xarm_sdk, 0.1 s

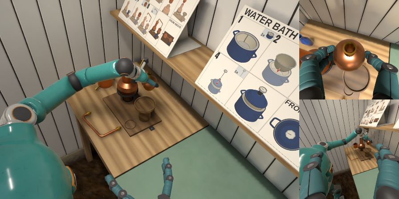R 311 -222 415, 21 98 -6, 97 -22 -10, 126, tips 0 -75 146, 12 74 147, -12 74 147. L 663 255 208, 65 19 -74, 27 -96 0, 71, tips 0 46 145, 12 -42 147, -12 -42 147. Base. Camera 149 -467 966, 42 57 -71, 83 -55 5
right.set_servo_cartesian([311.0, -222.0, 415.1, -121.7, -83.0, 19.2])
right.set_gripper_position(850)
right.move_thumb(0.0, -74.9, 145.6)
right.move_index(11.5, 73.7, 146.7)
right.move_middle(-11.5, 73.7, 146.7)
left.set_servo_cartesian([663.2, 255.3, 207.7, -179.7, -42.5, 15.6])
left.set_gripper_position(478)
left.move_thumb(0.0, 46.0, 145.4)
left.move_index(11.5, -41.8, 146.7)
left.move_middle(-11.5, -42.2, 146.6)
base.move(0.0, 0.0, 0.0)

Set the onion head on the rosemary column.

right.set_servo_cartesian([310.9, -221.7, 414.9, -122.0, -83.0, 19.6])
right.move_index(11.5, 73.6, 146.8)
right.move_middle(-11.5, 73.6, 146.8)
left.set_servo_cartesian([632.7, 264.9, 245.6, -180.2, -42.1, 6.9])
left.set_gripper_position(376)
left.move_thumb(0.0, 28.1, 143.5)
left.move_index(11.5, -26.8, 144.6)
left.move_middle(-11.5, -28.4, 145.5)
base.move(-0.1, 0.0, 0.0)
